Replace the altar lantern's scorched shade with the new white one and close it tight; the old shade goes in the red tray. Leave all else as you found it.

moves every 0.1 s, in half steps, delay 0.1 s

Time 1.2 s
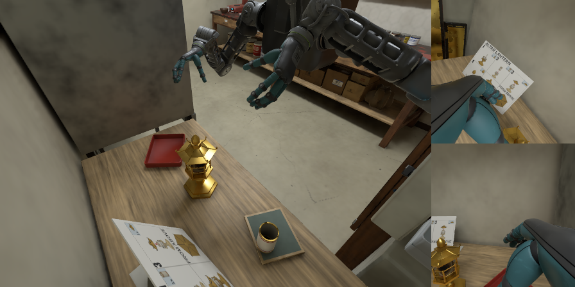C542 R478595457510576435414474456096t515488623i521606624m504606625r487607622e513626566 L523563378421558519499468595096t515512623i521394624m504394625r487393622e638567365

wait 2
Li501500500r500511501
Li502500500m501500500r500542494
Li502500500m502500500r502563467
Lr503549448
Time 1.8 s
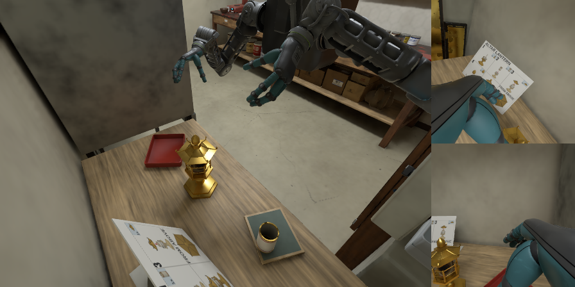C542 R478595457510576435414474456096t515488623i521606624m504606625r487607622e513626566 L523563378421558519499468595096t515512623i523395624m505394625r487425619e638567365

Lr502521458
Lr501502478
hold
hold
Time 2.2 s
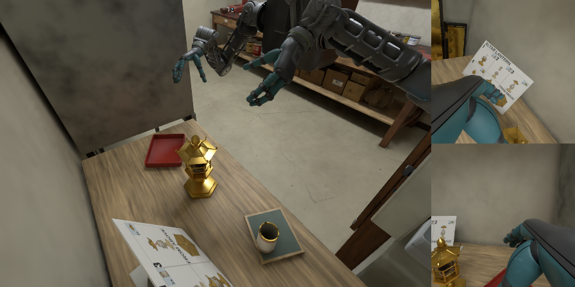C542 R478595457510576435414474456096t515488623i521606624m504606625r487607622e513626566 L523563378421558519499468595096t515512623i523394624m506394625r490460568e638567365

R500496500 L500496500r500500499
R500484500e500484500 L500484500e500484500
R500468500e501468502 L500468500e500466500
R500454500e500456500 L500454500e500456500
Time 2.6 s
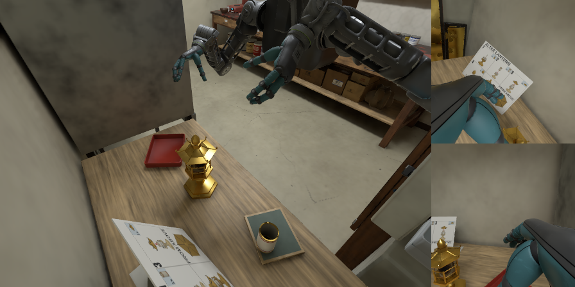C542 R478593457510576435414474456096t515488623i521606624m504606625r487607622e512625566 L523561378420558519499468595096t515512623i523394624m506394625r490460567e637567365

R500446500e494454494 L500446500e494458499
R500446500e494454494 L500446500e493458500
R500454500e497456499 L500454500e497456499
R500460500e501458502 L500460500e500458500
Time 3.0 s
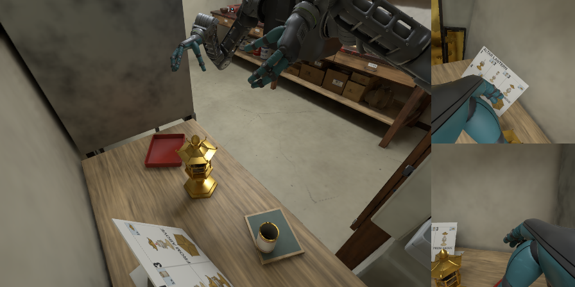C542 R478582457510576435414474456096t515488623i521606624m504606625r487607622e511615565 L523550378420558519499468595096t515512623i523394624m506394625r490460567e636558364

R500458500e500458500 L500460500e500458500
R499458498e500458500 L500458500e500458500
R500460500e501458502 L500460500e503456501
R500460500e501458502 L500460500e503456501
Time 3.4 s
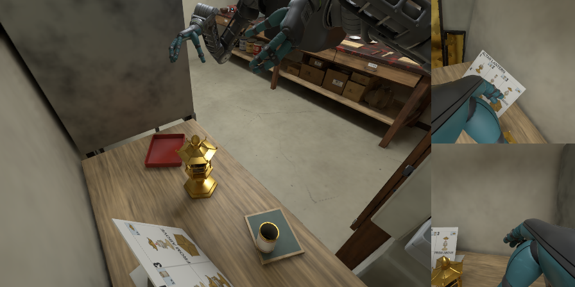C542 R478573457510576435414474456096t515488623i521606624m504606625r487607622e511607565 L523541378420558519499468595096t515512623i523394624m506394625r490460567e636549364

R500464500e505460504 L500464500e506456501
R500476500e509466506 L500476500e508462502
hold
L500500500
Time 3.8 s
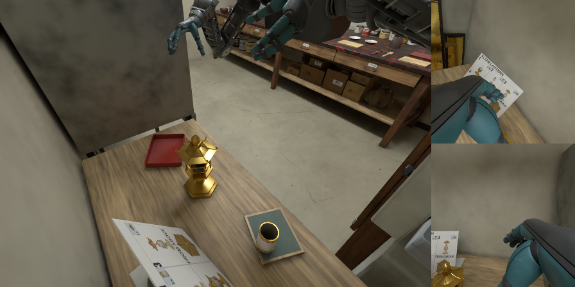C542 R478567457510576435414474456096t515488623i521606624m504606625r487607622e512598566 L523535378421558519499468595096t515512623i523394624m506394625r490460567e637540365

hold
hold
hold
L493506500496512498500t500491501i500512501m500509500
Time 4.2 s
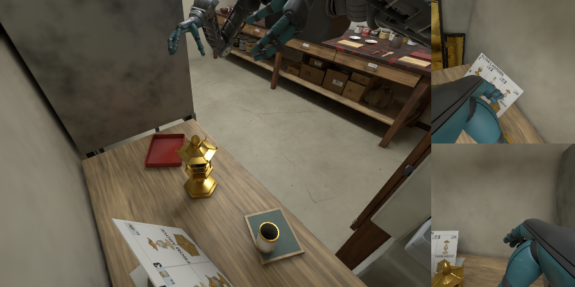C542 R478567457510576435414474456096t515488623i521606624m504606625r487607622e513598566 L523536378421558519499468595096t515512623i523394624m506394625r490460567e638539365

L486514500490524495500t500488501i500515501m500512500
L475530497479544489500t500486501i500513500m500512500
L463544497473560486500t500488500i501504500m500512500
L450560498466574483500t500495500i501505500m500505500
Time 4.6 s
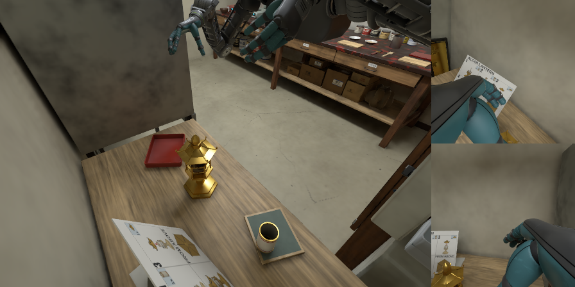C542 R478567457510576435414474456096t515488623i521606624m504606625r487607622e513598566 L520540379429564530520477595074t515498624i523410625m506407625r490460567e639540365

L442570501463582483500t500496500i500504500m500505500
L437576504462584481500t500495500i500503500m500502500r500500499
L437574504462584481500t501485499i499506500m500507499r500500497
L439572508461584482500t500495500i500503500m500503500r500500499
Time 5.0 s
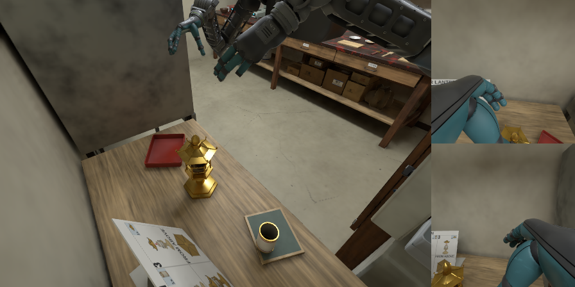C542 R478567457510576435414474456096t515488623i521606624m504606625r487607622e513598566 L509555379461581544568494573062t515491624i524414625m506414625r490460566e631546365

L441570508461586482500t500504500i500499500m501500500r500500501
L441572511462586481500
L438574510462584481500m500498500
L439576512461584482500
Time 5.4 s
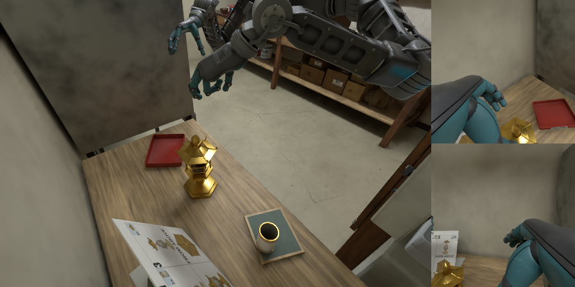C542 R478567457510576435414474456096t515488623i521606624m504606625r487607622e513598566 L498570380497595532598496521061t515491624i524415625m507415625r490460566e611554366

L442574513462584484500
L449566513464580485500
L458556512467570485500
L470540509474554488500
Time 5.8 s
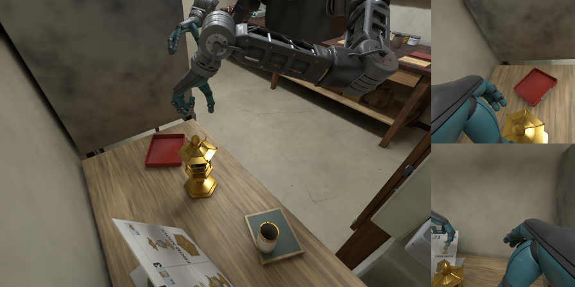C542 R478567457510576435414474456096t515488623i521606624m504606625r487607622e513598566 L487585381519598502593482467062t515492624i524415625m506414625r490460566e588555372

L483524506483536492500
L491510501492518498500
L497504499
hold
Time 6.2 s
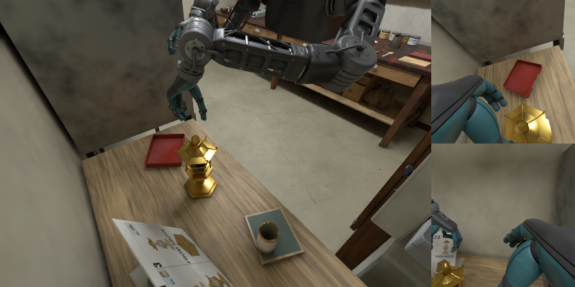C542 R478567457510576435414474456096t515488623i521606624m504606625r487607622e513598566 L483589382522597487582474450062t515492624i524415625m506414625r490460566e578553376

hold
L501504502500512500500t500493500i500506500m500506500
L501508502500530500500t500496500i500502500m500502500
L501516502500554500500t501483499i499508500m500508499r500500498
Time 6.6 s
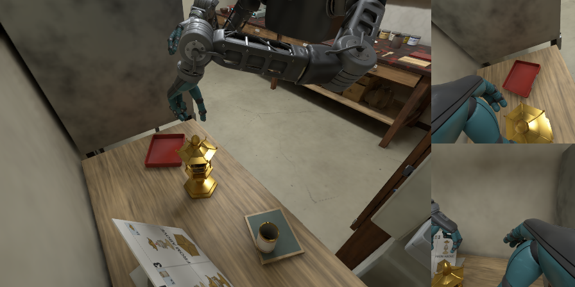C542 R478567457510576435414474456096t515488623i521606624m504606625r487607622e513598566 L484590382521597485579474445056t515488624i524418625m506417625r490460566e578553376

L501520502500574500500t500496500i500505500m500505500r500499500
L504524502501590497500t499497500i500505500r500500501
L504526502501600497500i501504500m500504501r500500501
L504528502500604500500t501487498i500507499m500506499r500500499
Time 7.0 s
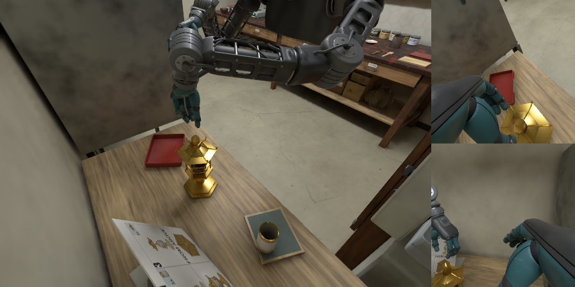C542 R478567457510576435414474456096t515488623i521606624m504606625r487607622e513598566 L484594382511597476538474411043t515481624i523424626m506423625r490460566e572553380

L506528501500606500500t500499500i500502500m500502500r499500500e457482529
L504530500500606500500r500500501e458480531
L503530498502604499500r500500501
L503534498502604499500i500499500
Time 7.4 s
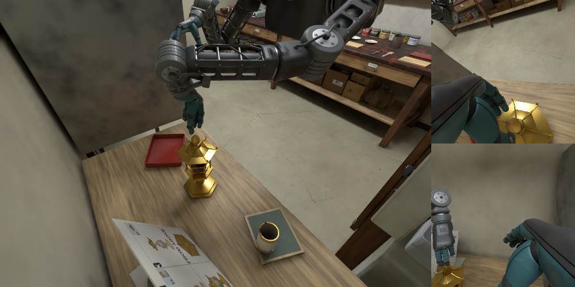C542 R478567457510576435414474456096t515488623i521606624m504606625r487607622e513598566 L484600381491597475467474409037t515479624i524427625m506426625r490460566e563550386

L503536498500604500500
L502534499500598500500
L501530497500586500500
L501522497500564500500
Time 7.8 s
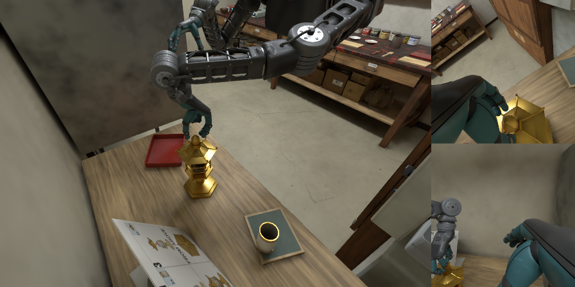C542 R478567457510576435414474456096t515488623i521606624m504606625r487607622e513598566 L484608381477597487416474453039t515480624i524426625m506426625r490460567e558549391

L501516497500542500500
L500508500500522500500
hold
L500500500
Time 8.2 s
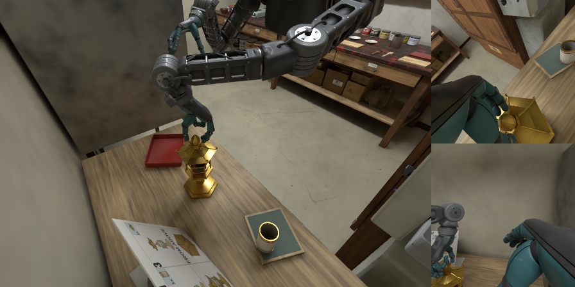C542 R478567457510576435414474456096t515488623i521606624m504606625r487607622e513598566 L484611381475597494406474477039t515480624i524426625m506426625r490460567e558550392

hold
Lt500495500i500505500m500505500
hold
L502500499t500495500i500505500m500505500
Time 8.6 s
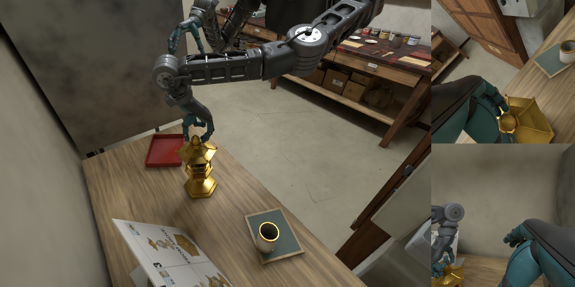C542 R478567457510576435414474456096t515488623i521606624m504606625r487607622e513598566 L484611381475597494406474477034t515478624i524429625m506428625r490460567e558550392

Lt500496500i500505500m500505500
Lt500496500i500505500m500505500
Lt500496500i500505500m500505500
Lt500501500i500501500m500505500
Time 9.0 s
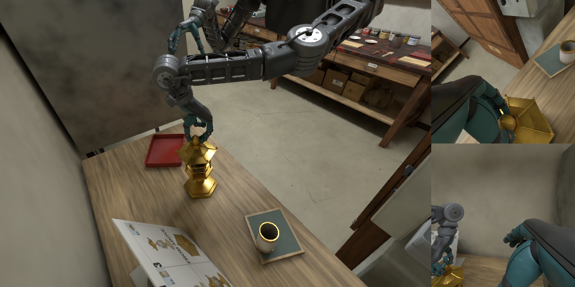C542 R478567457510576435414474456096t515488623i521606624m504606625r487607622e513598566 L484611381475597494406474477024t515473624i524434626m506434625r490460567e558550392

Lt500496499i500503499m500502499r500500499
Lt501488497i499506498m500504498r500500497
Lt501484496i499507498m500505497
Lr500500497
Li499507498m500507497r500500497
